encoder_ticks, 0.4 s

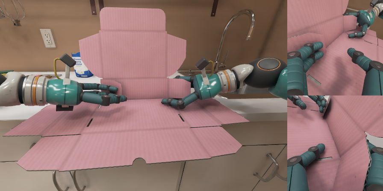R joints 34 43 -22 98 -85 49 -158, 518 -96 934, 35 86 -37, 92 -24 32, 52, tips 0 -31 144, 12 39 147, -12 39 146. L joints 55 66 -67 115 -132 2 -64, 482 62 951, 47 -84 -28, -85 -51 9, 52, tips 0 35 145, 12 -34 147, -12 -34 147. Torso joints 481. Base. Head -3 24. Camera 200 -4 1072, 92 -4 -40, -5 -100 0
2429,2538,1800,3168,1083,2607,245,52,0,-31,144,12,39,147,-12,39,146,2669,2805,1282,3352,545,2066,1325,52,0,35,145,12,-34,147,-12,-34,147,481,0,0,2048,2017,2317

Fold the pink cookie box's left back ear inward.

2423,2532,1794,3160,1073,2601,231,56,0,-35,145,12,36,147,-12,39,146,2647,2876,1273,3396,547,2025,1323,53,0,36,146,12,-34,147,-12,-35,147,481,0,0,2048,2018,2317
